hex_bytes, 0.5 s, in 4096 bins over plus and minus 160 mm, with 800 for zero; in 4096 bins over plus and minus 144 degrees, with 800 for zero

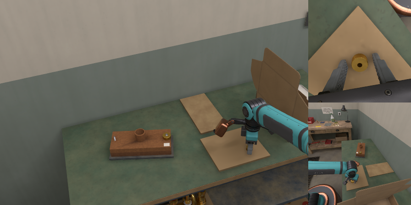R 347 1111 1064, 0 100 0, -24 0 -97, 50. Base. Camera 1138, -5 61 79, 100 8 0

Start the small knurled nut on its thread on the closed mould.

7F97FC7B87FE8017FFD4C800800800
